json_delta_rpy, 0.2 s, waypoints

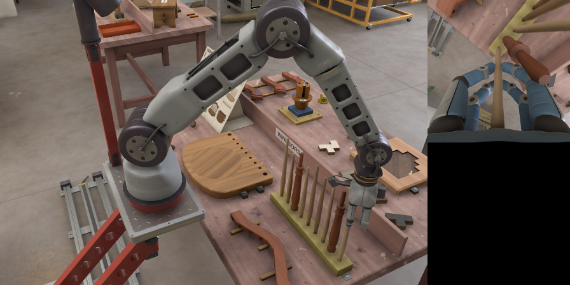R 662 -294 207, 2 -3 -100, 72 69 0, 7, tips 18 -12 146, 18 11 146, -18 5 146, -18 -5 146. Base. Camera -4 -823 1012, 34 75 -57, 91 -42 -2

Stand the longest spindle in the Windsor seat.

{"arm": {"position": {"x": 0.0, "y": 0.0, "z": 50.0}, "rotation": {"roll": 0.0, "pitch": 0.0, "yaw": 0.1}, "grip": 0.00, "thumb": {"thumb_x": 0.0, "thumb_y": 14.4, "thumb_z": -6.9}, "index": {"index_x": 0.0, "index_y": -20.9, "index_z": -10.8}, "middle": {"middle_x": 0.0, "middle_y": -22.6, "middle_z": -12.9}, "ring": {"ring_x": 0.0, "ring_y": 22.6, "ring_z": -12.9}}, "base": {"forward": 0.0, "left": -0.1, "turn_left": 0.0}}
